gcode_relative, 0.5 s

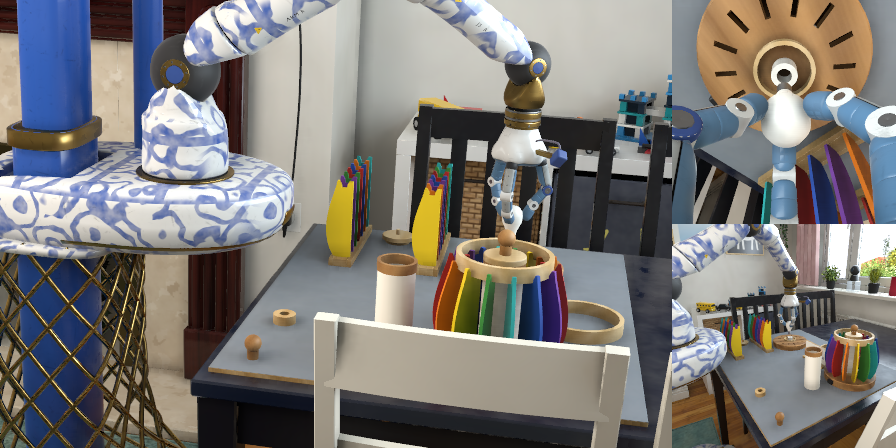R 591 147 124, 0 1 -100, -96 -28 0, 29, tips 0 -21 146, 20 12 146, -20 12 146. Base. Camera 632 -1666 640, -18 94 -29, 98 20 4

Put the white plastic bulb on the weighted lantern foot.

G91 G1 X2.3 Y-2.4 Z-14.9 A0.0 B0.0 C0.0 S14.3
